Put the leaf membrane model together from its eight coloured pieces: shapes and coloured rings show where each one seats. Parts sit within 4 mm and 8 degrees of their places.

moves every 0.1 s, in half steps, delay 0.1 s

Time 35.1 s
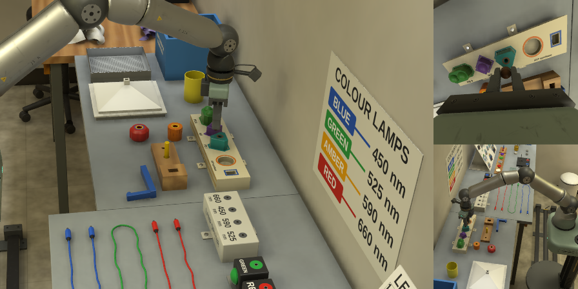C531 R512728650500600500496500400020e436638612

hold
hold
R498502499
R500506500
R500508500
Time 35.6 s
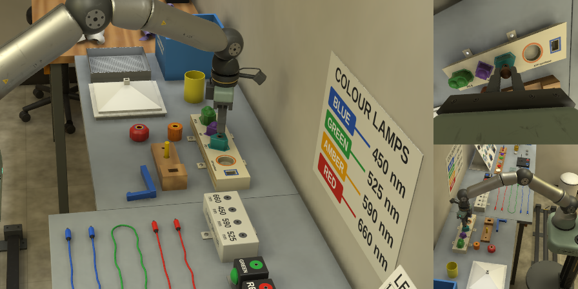C531 R514730650500600500496500400020e438640612

R500510500
R500512500
R500512500
R500510500
R500510500
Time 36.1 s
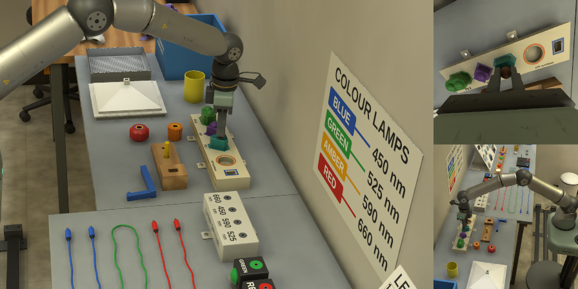C531 R514733650500600500496500400020e438642612

R500512500
R500510500
hold
hold
hold
R500500500500500500512
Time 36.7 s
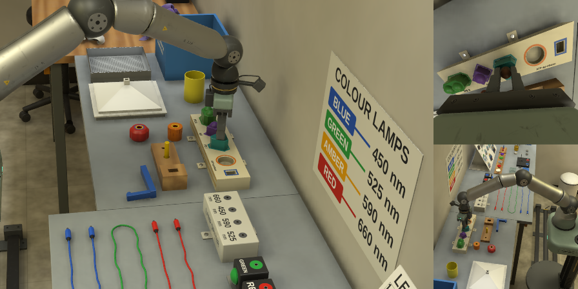C531 R514734650500600500496500400020e439642612

hold
hold
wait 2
R500476500
R497454503
R476454517e481470495
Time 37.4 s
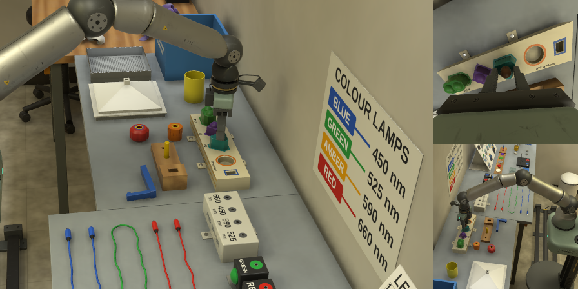C531 R514733650500600500496500400032e438642612

R456470532
R435482548500502500500
R421494560
R416506562
R419516559
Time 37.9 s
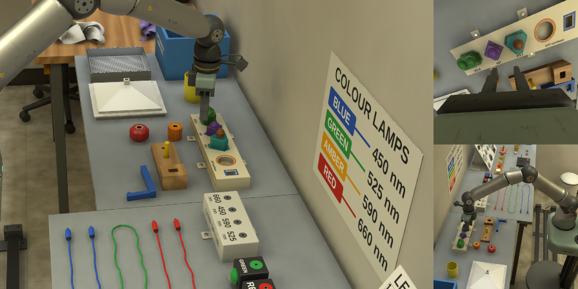C531 R501725660500600500495500400032e430632615

R434530550
R451544537
R472546522
R488538510
R497522501
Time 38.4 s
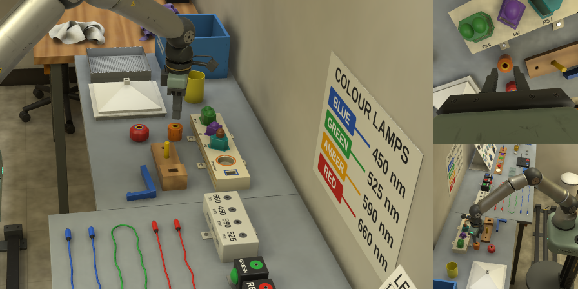C531 R485734672500600500495500400032e424631621

hold
hold
hold
R500514500500502500525
R500526500
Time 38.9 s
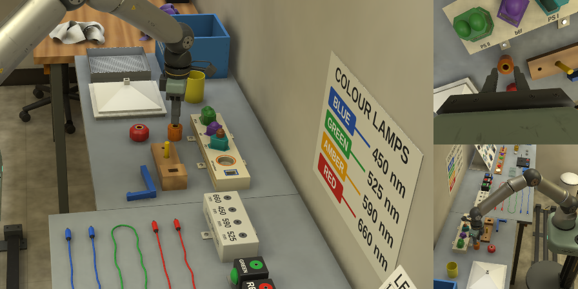C531 R485737672500600500495500400032e425632622

R500534500
R498534499
R498528499
R500518500
R500510500
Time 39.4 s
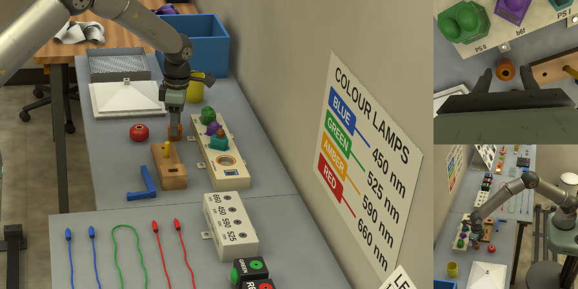C531 R484745672500600500494500400057e427635624

hold
hold
hold
R500500500500500500474
hold
hold
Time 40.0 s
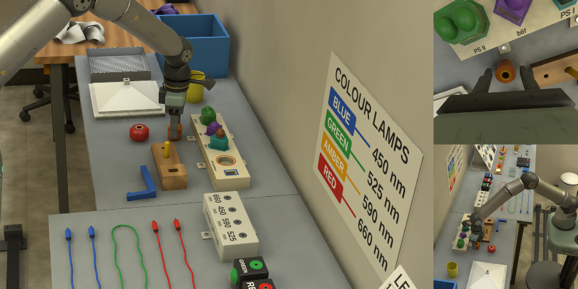C531 R484746672500600500494500400048e427636624

hold
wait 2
R500478500500500500490
R500456500
R501438498
R507430494
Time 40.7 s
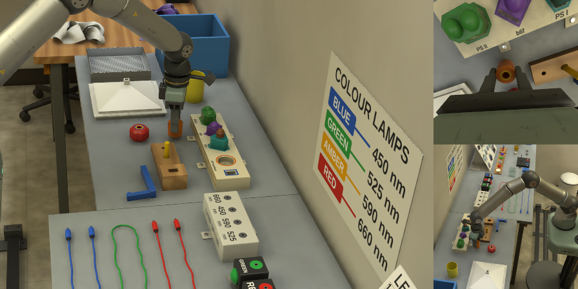C531 R484741672500600500494500400038e426634623

R515420482
R527416470
R542428452
R554448437
R563472426
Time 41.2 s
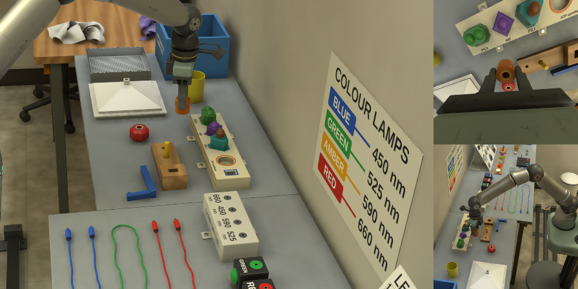C531 R490721665500600500494500400038e423626616

R566490423
R566502423
R566508423
R563524426
R556542432
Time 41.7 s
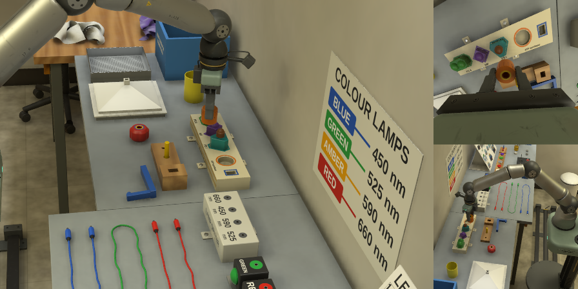C531 R508717644500600500494500400038e431629607

R542558452
R526562471
R512554485
R505540493
R501520498
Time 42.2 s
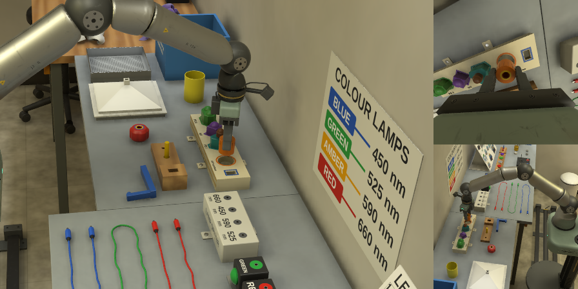C531 R518732633500600500494500400038e440638603

R499506502
hold
hold
R500500500
R500504500500498500500
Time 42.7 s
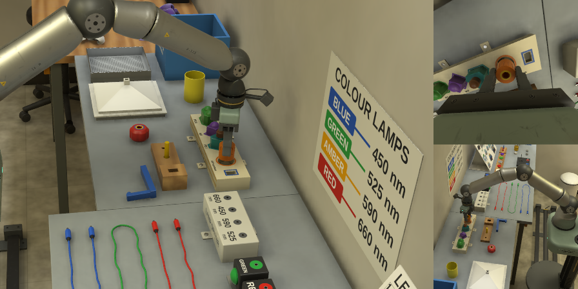C531 R518734633500600500494500400038e440639604

R500508500
R500512500
R500510500
R500510500
R500510500
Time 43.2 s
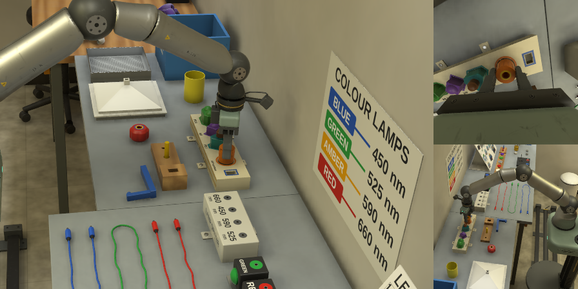C531 R518737633500600500495500400038e441640604

R500510500
R500508500
R500508500
R500508500
R500510500
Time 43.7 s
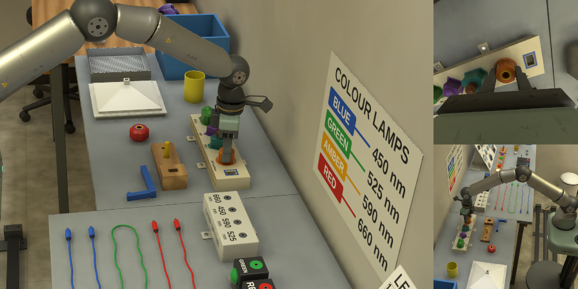C531 R518739633500600500495500400038e441641604

R500510500
R500508500
hold
hold
R500502500500500500511
R500500500
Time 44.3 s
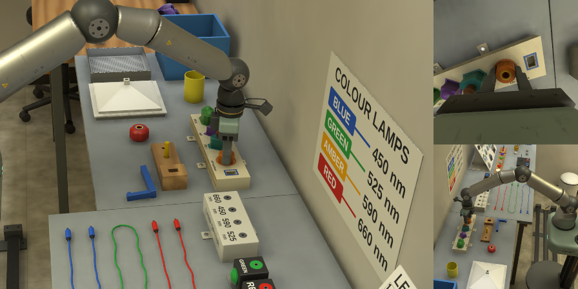C531 R518741633500600500495500400038e442642604

hold
hold
hold
hold
R500478500
R496460500
